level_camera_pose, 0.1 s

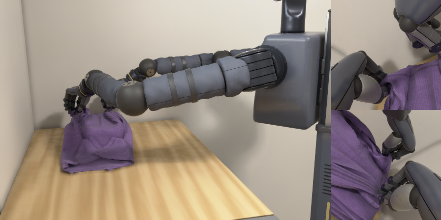R -227 339 1460, -33 93 17, -92 -27 -29, 0, tips 14 41 125, 22 50 126, 5 50 125, -13 47 121, -27 49 109. L -343 337 1413, -34 91 23, 47 38 -80, 0, tips 13 -37 125, 18 -52 126, 3 -49 126, -13 -47 122, -27 -49 109. Base. Camera 1226, 0 23 97, 100 2 0
R443585615467593517408473471000t500500500i500500500m500500500r500500500l500500500 L414584603466591523547538420000t500500500i500500500m500500500r500500500l500500500 B500500500

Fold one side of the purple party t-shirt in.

R447583614474596513407478471000t505533483i497481491m501492496r500501500 L411583601465591521547537420000t504482494i502513495m502506496
